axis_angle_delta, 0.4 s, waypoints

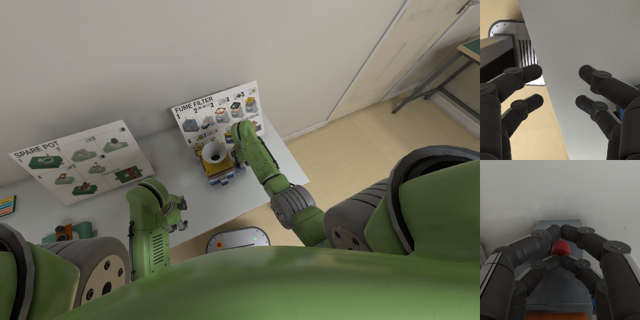R 466 -83 74, 0 1 -100, -97 -26 -1, 0, tips 19 -5 147, 18 7 147, -18 6 146, -18 -6 146. L 236 188 184, 0 0 -100, 100 2 0, 37, tips 19 26 147, 18 -26 146, -18 -26 147, -18 26 147. Base. Camera 91 -10 860, 44 -7 -89, -17 -99 0

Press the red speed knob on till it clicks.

right position: -0.2 -0.1 -1.5; rotation: -0.74 0.67 -0.06 0.3; thumb: 0.0 0.4 -0.2; index: 0.0 -0.6 -0.2; middle: 0.0 -0.4 -0.2; ring: 0.0 0.4 -0.2
left position: -0.1 0.0 0.0; rotation: -0.34 0.94 0.06 0.1; gripper: 3.6; index: 0.0 0.0 0.0; middle: 0.0 0.0 0.0; ring: 0.0 0.0 0.0
base: 0.0 0.0 0.0
